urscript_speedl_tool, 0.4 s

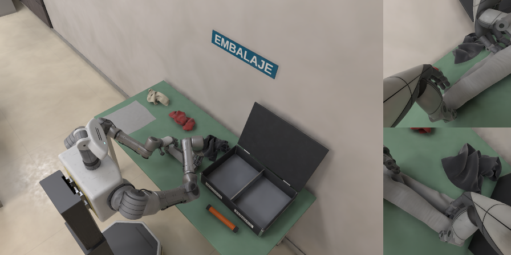R 35 1569 1071, -41 82 -41, 58 58 58, 32, tips 14 25 134, 24 72 136, 7 74 136, -12 66 132. L -103 1572 1204, 16 97 16, -69 22 -69, 59, tips 12 -13 134, 25 -89 136, 7 -88 135, -11 -89 131. Base. Camera 1603, 2 75 67, 100 -2 0

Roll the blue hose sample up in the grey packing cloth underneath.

speedl(in_tool([-0.001, -0.001, 0.000, 0.00, 0.00, 0.00]), a=5) # right
rq_move(214) # right
set_thumb([0.000, 0.000, 0.000]) # right
set_index([0.000, 0.000, 0.000]) # right
set_middle([0.000, 0.000, 0.000]) # right
set_ring([0.000, 0.000, 0.000]) # right
speedl(in_tool([0.003, 0.004, -0.001, 0.06, -0.01, -0.01]), a=5) # left
rq_move(125) # left
set_thumb([0.003, -0.010, 0.000]) # left
set_index([0.000, 0.009, 0.000]) # left
set_middle([0.000, 0.011, 0.000]) # left
set_ring([0.000, 0.011, 0.001]) # left
set_base([0.000, 0.000, 0.000])
